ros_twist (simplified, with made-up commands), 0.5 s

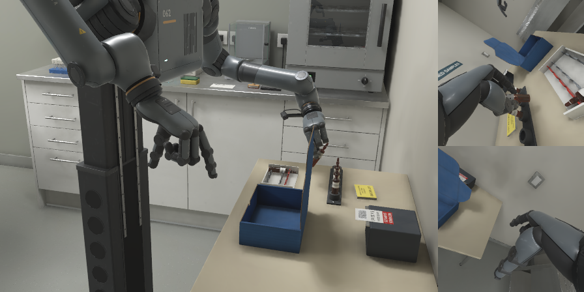R 354 -388 280, 0 0 -100, 100 0 0, 71, tips 17 -13 122, 29 105 124, 6 44 75, -13 40 67. L 445 277 97, 42 -25 -87, -22 90 -37, 4, tips 16 -31 123, 25 -58 125, 6 -45 64, -14 -43 56. Base. Camera 757 -1067 613, -41 85 -35, 90 44 1

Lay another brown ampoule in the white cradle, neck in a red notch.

right_twist: {linear: {x: 0.000, y: 0.000, z: 0.000}, angular: {x: 0.00, y: 0.00, z: 0.00}}
right_gripper: {position: 0.070}
right_thumb: {thumb_x: 0.000, thumb_y: 0.000, thumb_z: 0.000}
right_index: {index_x: 0.000, index_y: 0.000, index_z: 0.000}
right_middle: {middle_x: 0.000, middle_y: 0.000, middle_z: 0.000}
right_ring: {ring_x: 0.000, ring_y: 0.000, ring_z: 0.000}
left_twist: {linear: {x: -0.089, y: -0.094, z: -0.031}, angular: {x: -0.46, y: 0.91, z: -0.26}}
left_gripper: {position: 0.000}
left_thumb: {thumb_x: 0.000, thumb_y: 0.000, thumb_z: 0.000}
left_index: {index_x: 0.000, index_y: 0.000, index_z: 0.000}
left_middle: {middle_x: 0.000, middle_y: 0.000, middle_z: 0.000}
left_ring: {ring_x: 0.000, ring_y: 0.000, ring_z: 0.000}
cmd_vel: {linear: {x: 0.000, y: 0.000}, angular: {z: 0.000}}
